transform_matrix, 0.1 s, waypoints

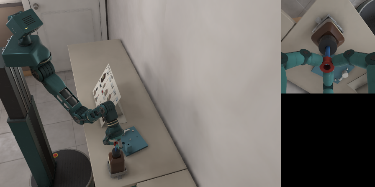R 468 -350 251, 0 0 -100, -45 89 0, 19, tips 0 -19 135, 14 8 136, -16 9 135. Base. Camera 463 -1207 1377, 12 75 -66, 99 -13 3
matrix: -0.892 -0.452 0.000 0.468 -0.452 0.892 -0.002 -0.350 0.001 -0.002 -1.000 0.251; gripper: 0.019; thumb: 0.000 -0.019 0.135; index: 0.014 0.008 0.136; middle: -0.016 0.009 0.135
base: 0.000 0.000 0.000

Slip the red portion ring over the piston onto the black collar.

matrix: -0.893 -0.449 0.007 0.469 -0.449 0.894 0.001 -0.349 -0.007 -0.002 -1.000 0.239; gripper: 0.004; thumb: 0.000 -0.016 0.134; index: 0.009 0.004 0.132; middle: -0.011 0.005 0.132
